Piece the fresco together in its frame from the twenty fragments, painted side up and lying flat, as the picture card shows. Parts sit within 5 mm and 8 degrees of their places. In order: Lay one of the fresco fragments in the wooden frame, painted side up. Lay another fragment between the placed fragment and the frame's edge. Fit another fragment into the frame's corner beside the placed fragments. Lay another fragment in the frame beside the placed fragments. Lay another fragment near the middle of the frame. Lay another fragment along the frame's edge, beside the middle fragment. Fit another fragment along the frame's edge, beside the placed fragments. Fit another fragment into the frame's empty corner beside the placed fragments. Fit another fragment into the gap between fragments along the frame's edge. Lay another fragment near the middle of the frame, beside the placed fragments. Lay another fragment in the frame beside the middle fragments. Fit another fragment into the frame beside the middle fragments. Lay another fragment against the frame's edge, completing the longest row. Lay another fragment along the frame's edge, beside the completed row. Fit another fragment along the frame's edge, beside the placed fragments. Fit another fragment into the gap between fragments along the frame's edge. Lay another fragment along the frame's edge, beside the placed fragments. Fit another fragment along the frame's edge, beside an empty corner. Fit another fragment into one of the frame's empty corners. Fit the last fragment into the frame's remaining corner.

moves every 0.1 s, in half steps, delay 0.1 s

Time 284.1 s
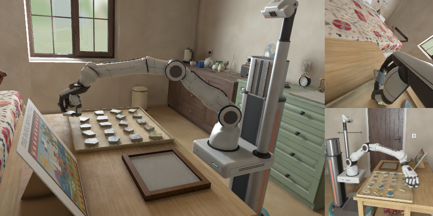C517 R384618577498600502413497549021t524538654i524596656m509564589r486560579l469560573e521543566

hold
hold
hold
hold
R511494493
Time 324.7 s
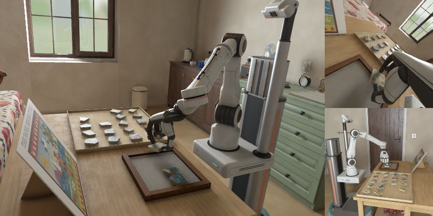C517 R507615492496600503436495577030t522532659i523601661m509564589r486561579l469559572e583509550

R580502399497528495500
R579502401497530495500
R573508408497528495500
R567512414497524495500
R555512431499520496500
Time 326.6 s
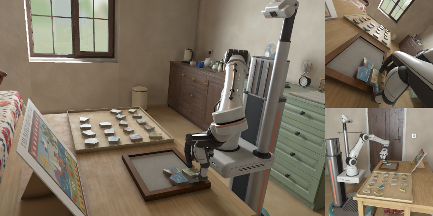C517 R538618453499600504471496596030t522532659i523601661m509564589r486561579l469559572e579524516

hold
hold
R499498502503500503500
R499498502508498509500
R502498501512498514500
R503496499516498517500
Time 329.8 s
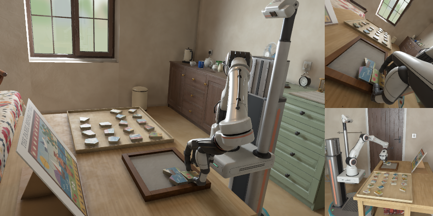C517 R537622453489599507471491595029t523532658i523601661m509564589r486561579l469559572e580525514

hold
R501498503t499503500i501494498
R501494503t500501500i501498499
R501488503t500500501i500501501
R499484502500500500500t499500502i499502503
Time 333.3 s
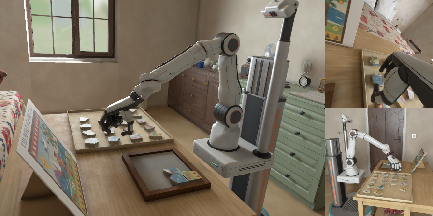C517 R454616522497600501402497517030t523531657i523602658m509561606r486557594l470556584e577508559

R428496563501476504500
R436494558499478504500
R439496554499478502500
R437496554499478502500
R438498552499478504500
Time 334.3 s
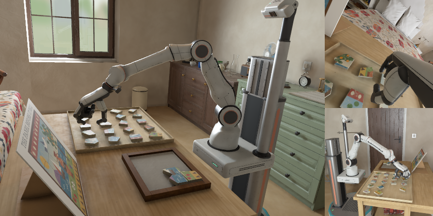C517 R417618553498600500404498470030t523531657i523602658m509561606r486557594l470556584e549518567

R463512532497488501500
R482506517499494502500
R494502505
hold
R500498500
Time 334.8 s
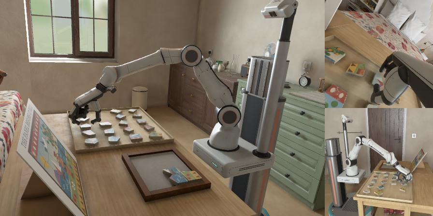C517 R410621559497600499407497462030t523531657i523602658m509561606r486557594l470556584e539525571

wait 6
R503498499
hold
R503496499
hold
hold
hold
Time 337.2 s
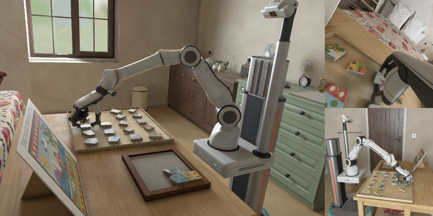C517 R409625559497600499408497462028t523532656i523601657m509561606r486557594l470556584e538526571

Rt500499501i500501500
Rt500503500i500497499m500500498r500500498l500500499
Rt500507499i500493498m500499495r500500496l501500496
R503496499t500505499i500496499r500500496
R502492501t501506497i501494497m500500495r500500496l501501496
R502484501t501507497m500500496r500500496l500501497
R502478501i501493497m500500496r500500496l500501497
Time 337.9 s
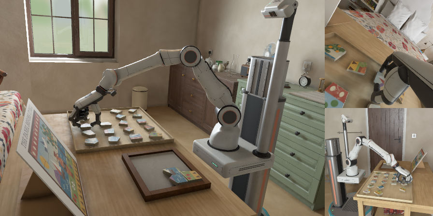C517 R410624559497600499408497462027t523533655i523600656m509561599r486557588l470557579e538525571

R502472501t500510497i501491497m500500496r500501496l500501497
R502472501
R502476501t501511497i502490497m500501497r499501497l500501497
R502484501
R501490498t501512496i502488496m500501497r499501497l500501498
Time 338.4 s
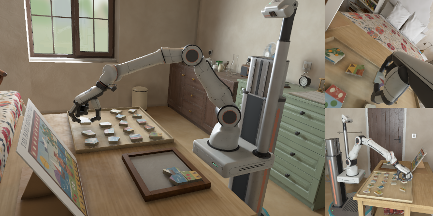C517 R410618559497600499408497462027t524533655i524600657m509562594r486558583l469558575e540524571

hold
Rm500501497r500502498l500501498
hold
R504496499m500501498r500502498
R509492492500504500500
R518488483500508500500
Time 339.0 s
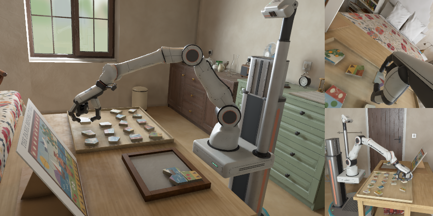C517 R410617559497600498407497463028t524533655i524600657m509563590r486560580l469559572e540524571

R541484456500518500500
R562482436500526500500
R566484430500528500500
R560492435500526500500
R555498438503524499500
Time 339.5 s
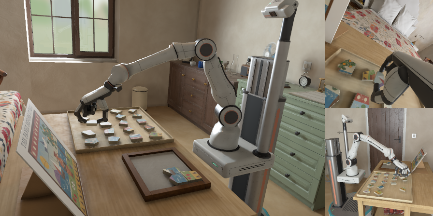C517 R423614545497600498402496482028t524533655i524600657m509563589r486561579l469559572e553516565

R555498439503524499500
R556498440501524498500
R556498440501524498500
R560498435501526498500
R566498429501528498500
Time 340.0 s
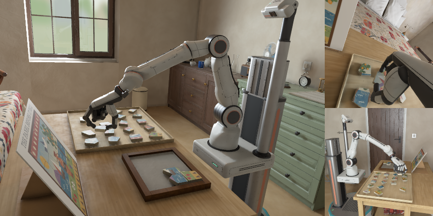C517 R438614529497600499400497506028t524533655i524600657m509563589r486561579l469559572e565511560

R570498423501530498500
R577498415501536498500
R583500409501538498500
R586498405501538498500
R589498404501538498500
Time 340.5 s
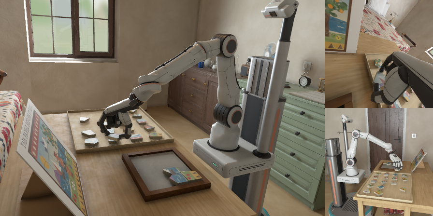C517 R459614506496600499407497537028t524533655i524600657m509563589r486561579l469559572e573510554

R589500402501540496500
R589502402499540496500
R587500402499540496500
R587500403499538496500
R587502403499538496500
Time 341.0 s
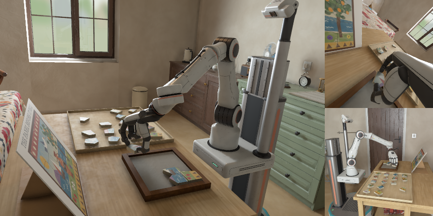C517 R482614480495600501428496569028t524533655i524600657m509563589r486561579l469559572e572513541

R589502404499538496500
R582506410499536496500
R576512417499534496500
R560514435499526496500
R543510455497518497500
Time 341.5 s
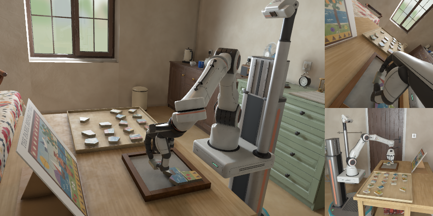C517 R505616456496600502455496589028t524533655i524600657m509563589r486561579l469559572e570523520

R525506474497512497500
R512502489
hold
hold
R501498503
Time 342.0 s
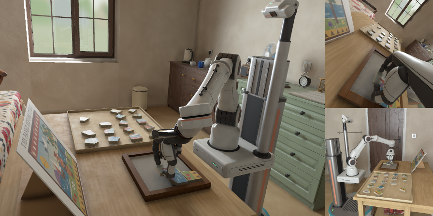C517 R510617451497600502462497592028t524533655i524600657m509563589r486561579l469559572e569528514

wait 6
R501498504
hold
hold
hold
R499498502502502494500
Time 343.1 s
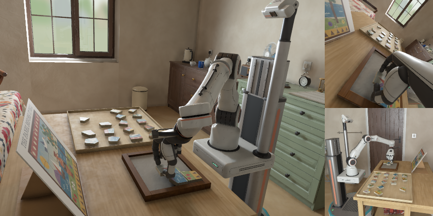C517 R510617451497600502461498592028t524533655i524600657m509563589r486561579l469559572e569528514

R497498501506504487500
R493502502509504478500
R494504500511504472500
R496504501507504477500
R498502499504502487500
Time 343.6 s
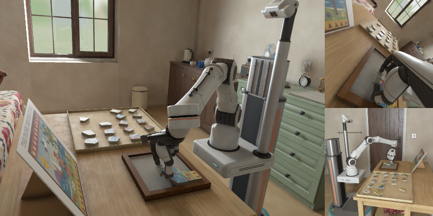C517 R509617451512599508464497593028t524533655i524600657m509563589r486561579l469559572e564534509

R501500503502500494500
hold
hold
R499496502
hold
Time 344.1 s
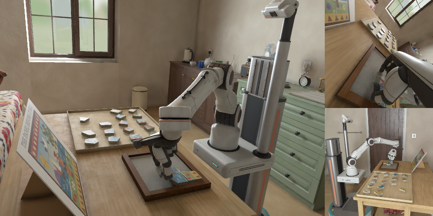C517 R509618451519598510464497593028t524533655i524600657m509563589r486561579l469559572e561538507

hold
hold
R501498503499500504500
R501500503496498505500
R504502501496498505500
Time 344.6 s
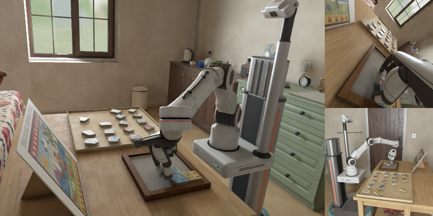C517 R509618451517598509464497593028t524533655i524600657m509563589r486561579l469559572e561537507

R502504501
R501508503499500502500
R501510503
R503512503
R505512504
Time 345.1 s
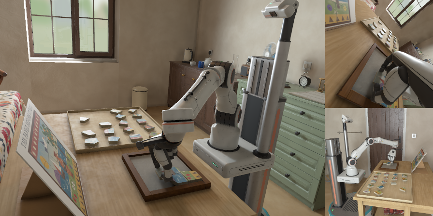C517 R509621451515599508464498593028t524533655i524600657m509563589r486561579l469559572e562536508

R506510502
R504506501
hold
R499500502
hold
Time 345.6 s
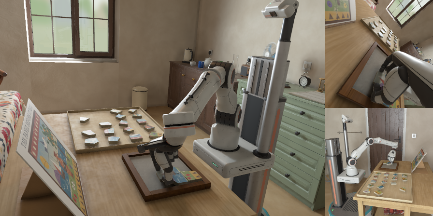C517 R510623451515599508464498593028t524533655i524600657m509563589r486561579l469559572e563536508

hold
Rt500509497i502491498
R501498503t500503499i501497499
Rt500499500i500501500
R502496501t500498500i499501501
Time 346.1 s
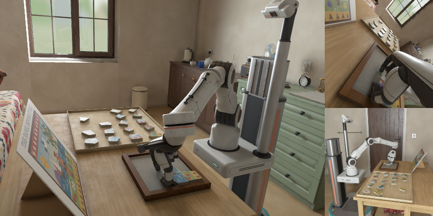C517 R510623451515599508464498593028t523533655i524600657m509563589r486561579l469559572e563536508

R502490501t500497500i499502503
R501484503t499497502i499502503m500500501r500500501l500500501
R499476502i500501501m500499506r500497504l500500503
R501472503t500500501i500500499m500499508r500497509l501497507
R501478503t500501500m500500509r500499506l501498504
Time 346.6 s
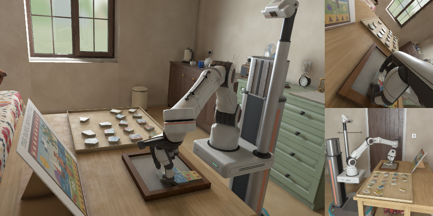C517 R510619451515599508464498593032t523529657i523603659m509563593r486559582l468559574e563536508

R501488503m500500508r500499504l501498507
R501494503m500499507r500500503l501499506
Rm500499505
Rr500500503
Rr500500503
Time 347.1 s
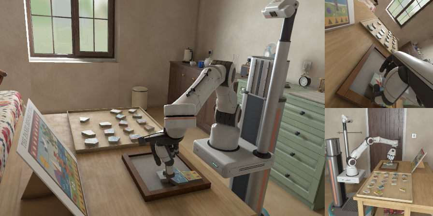C517 R510617451515599508464498593030t523530657i523602658m509562605r486557590l469556584e563535509

R499498504t501503498i501497498m500500501r500500504l501499501
R495498511t500502500i500498500r500500502
R488498524t500505499i500495499m500500498r500500499l501500498
R471498552499500502500t500503499i500497499m500501500r500500501l500501500
R455498578499500504500t500502500m500500499r500500499l500500499
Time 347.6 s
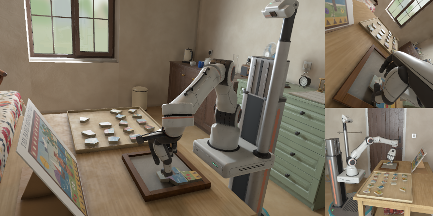C517 R508617454515599508464498593025t523534656i523599657m509562604r486557592l470555584e563534510

R442496599499498504500t501499499m500500501r500500501l500500501
R438496606499498504500t501500500
R435498608499500504500m500500501
R434498609498500506500t500501500
R434496611500498506500
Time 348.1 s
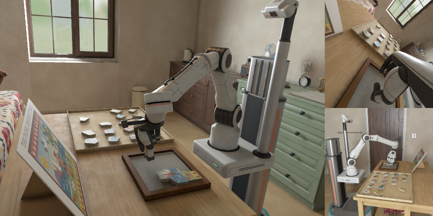C517 R491617481512599506463499593024t524535655i524597656m509562605r486557593l470556584e561523526

R434496611500498506500
R434498609
R437496608500498506500
R434496611
R434496609502500507500
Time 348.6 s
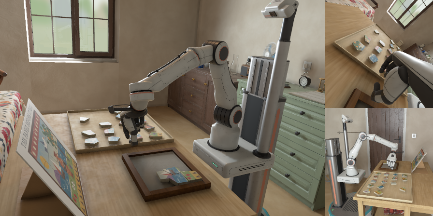C517 R470617513508600504461500592023t524535655i524598656m509562605r486557593l470556584e560517542

R434498609502500507500
R434498609500498506500
R434498609500498506500
R434496609500500506500
R435498608502500507500
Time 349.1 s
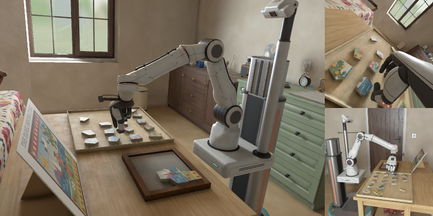C517 R453617539505600503460499592023t524535655i524598656m509562605r486557593l470556584e557516550

R434500609502498507500
R439508602500498506500
R444512593500500506500
R454514574502500507500
R466512556
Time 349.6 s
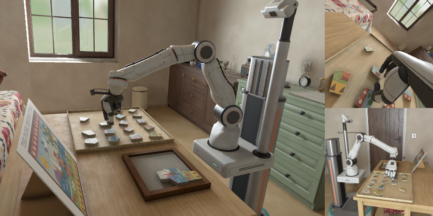C517 R435620568501600502459499591023t524535655i524598656m509562605r486557593l470556584e548519558

R481508534
R491504516501500504500
hold
hold
hold
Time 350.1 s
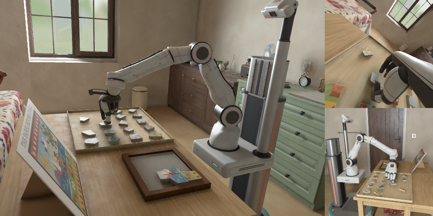C517 R432622573499600502459498591023t524535655i524598656m509562605r486557593l470556584e547520560

hold
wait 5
R503498499
hold
hold
hold
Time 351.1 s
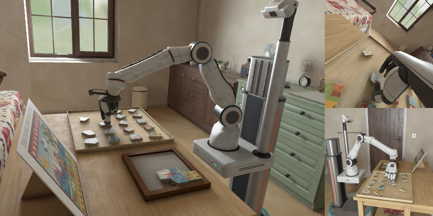C517 R432622572499600502459498591023t524535655i524598656m509562605r486557593l470556584e547520559

R502500501
R503504499
R503510499
R502514501
R502512501
R502508501
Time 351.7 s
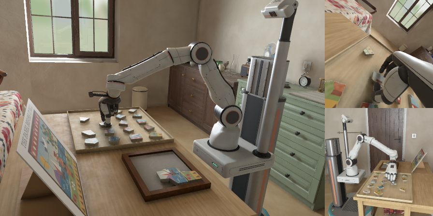C517 R432624572499600502459498591023t524535655i524598656m509562605r486557593l470556584e546520559

R502504501
hold
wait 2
Rt501505500i501495500
R502500501
Rt500505500i500495500
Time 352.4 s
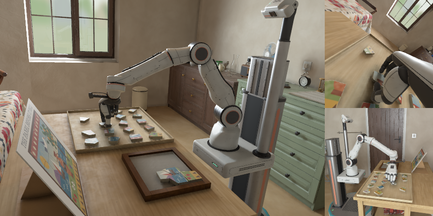C517 R432625572499600502459498591022t524536655i524597656m509562605r486557593l470556584e545521559

Rt500498500i500499500
Rt500502498i501496498m500500498r500500499l500500499
Rt500506497i501492497m500499495r500500496l501500496
R502496501t500510497i501490496
R502492501m500500495r500500496l501501496
R502484501t501511496i502489496m500500495r500500496l501501496
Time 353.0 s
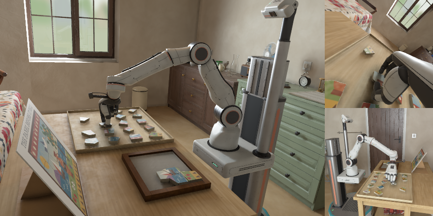C517 R432625572499600502460498591018t524538655i524593656m509561601r486557590l470556581e545521559

R502476501r500500496
R502472501m500500496r500501496l500501497
R502472501m500500496r500501496l500501497
R500476500
R500484500m500501496r499501496l500501497
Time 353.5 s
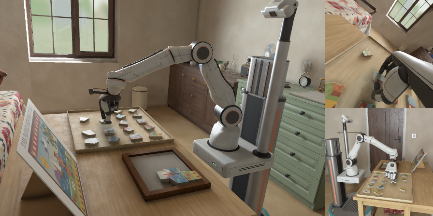C517 R432619572499600502459498591018t524538655i524593657m509561594r487558584l470558576e548519559

R502492501
R502496501
Rm500502498r500502499l500501499
hold
R503498499500498500500
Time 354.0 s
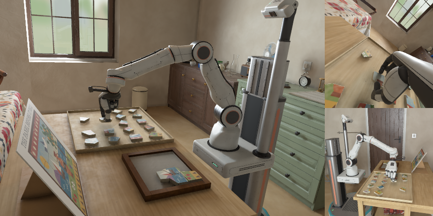C517 R432618572499600502459498591019t524538655i524593657m509563590r486559580l469559573e548519559

R509492492500496500500r499502499
R517486480500492500500
R533480454500482500500
R550480426498472499500
R563484406498464499500
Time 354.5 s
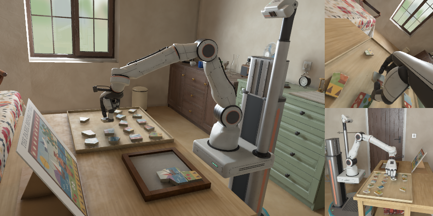C517 R437615565499600502450498587020t524538655i524593657m509564589r485561579l469560572e553516559

R569492400498460499500
R570498396498460499500
R570500396498460499500
R570500396497458497500
R572498397497458497500
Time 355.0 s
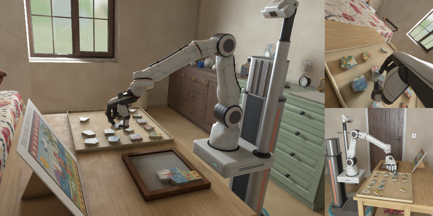C517 R457614534498600501419498559020t524538655i524593657m509564589r485561579l469560572e575509559

R572498397496458499500
R570500396496460499500
R568500396494460498500
R568498397494458498500
R570498398496458499500
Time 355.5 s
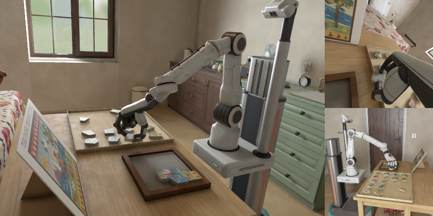C517 R475614508497600500404497528020t524538655i524593657m509564589r485561579l469560572e585507561

R570500396497458497500
R568500396496460499500
R568500396496460499500
R566506401494460498500
R560510410494462498500
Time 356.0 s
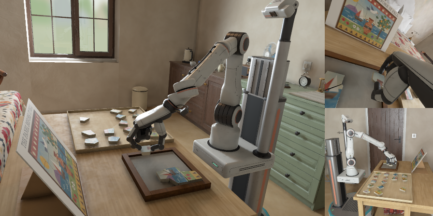C517 R494614480497600498401497490020t524538655i524593657m509564589r485561579l469560572e589507562

R548512427496470499500
R536508446496480499500
R520504469497488497500
R509502486497494497500
hold
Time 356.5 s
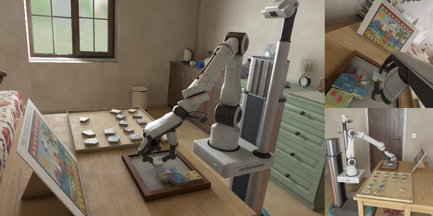C517 R504617464498600497405497470020t524538655i524593657m509564589r485561579l469560572e588507559

R501500503498498499500
hold
R499498502
hold
hold
hold
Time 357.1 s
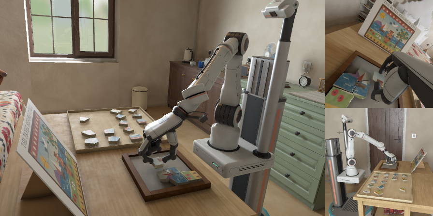C517 R505617464498600496405497469020t524538655i524593657m509564589r485561579l469560572e588507560

hold
hold
hold
R499498502
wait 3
R499500502
R498500499
R496500499498502499500
R496502499
R499504502
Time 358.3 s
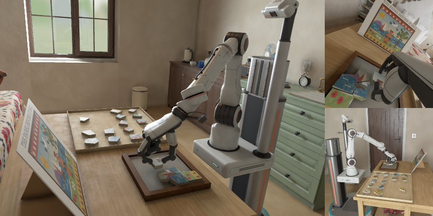C517 R504617464499600495405497469020t524538655i524593657m509564589r485561579l469560572e587507559

R499506502
R499508502
R501512503
R503514503
R503514503
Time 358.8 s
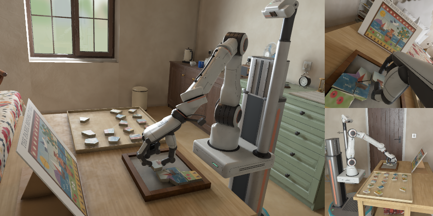C517 R504621464499600495405497469020t524538655i524593657m509564589r485561579l469560572e586507558

R504510501
R504506501
R504502501
hold
hold
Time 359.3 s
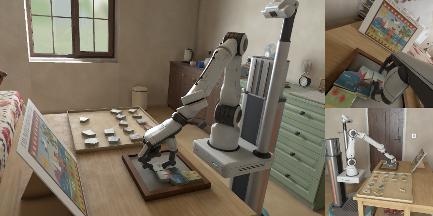C517 R505623464499600495405497469020t524538655i524593657m509564589r485561579l469560572e586507557

R501500503t501509497i501492497
Rt500503499i500497499
Rt500499500i500501500
Rt500498500
Rt500497500i500502500
R499498502t500497500i500503500
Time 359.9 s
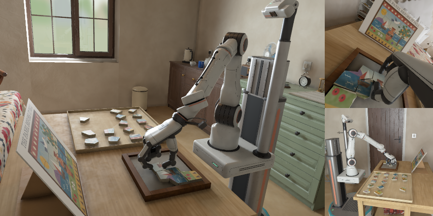C517 R505623464499600495405497469021t524537655i524594657m509564589r485561579l469560572e586507557

Rt499494501i499507500m500499502r500499502l500499502
Rt499496500m500499508r500500505l500500504
Rm500499508r500498505l500498505
Rm500500509r500497509l502497508
Rm500500508
